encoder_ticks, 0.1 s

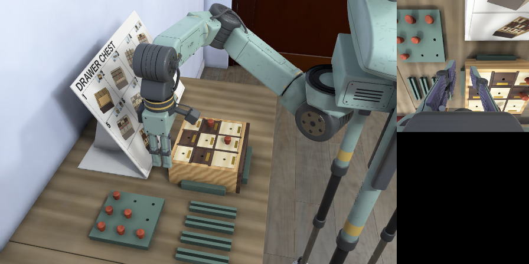R joints 32 111 -71 110 -63 100 -96, 591 197 107, -1 -1 -100, 0 -100 1, 29. Torso joints 578. Base. Camera 383 802 720, 16 -74 -65, -98 -21 0
2412,3309,1246,3299,1334,3189,958,29,578,0,0,2048

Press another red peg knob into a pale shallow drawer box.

2330,3297,1182,3194,1278,3176,914,29,578,0,0,2048
